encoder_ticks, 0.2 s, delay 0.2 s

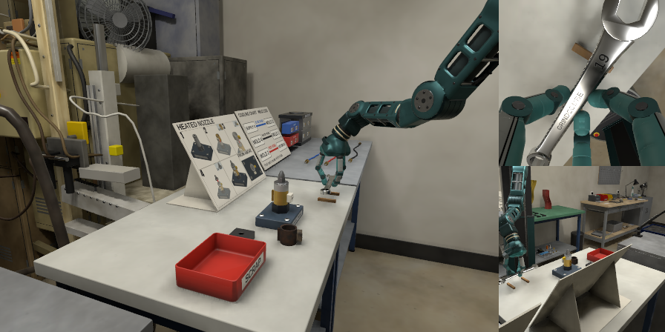R joints 25 30 57 33 -60 123, 571 -166 62, 2 0 -100, -92 -38 -2, 21, tips 0 -23 156, 14 8 152, -14 8 152. Torso joints 845. Base. Camera 46 781 369, 68 -70 -24, -72 -70 0
2328,2391,2694,2425,1362,3446,21,0,-23,156,14,8,152,-14,8,152,845,0,0,2048

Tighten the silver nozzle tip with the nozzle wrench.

2330,2235,2957,2533,1291,3304,6,0,-12,152,12,7,151,-11,6,151,845,0,0,2048
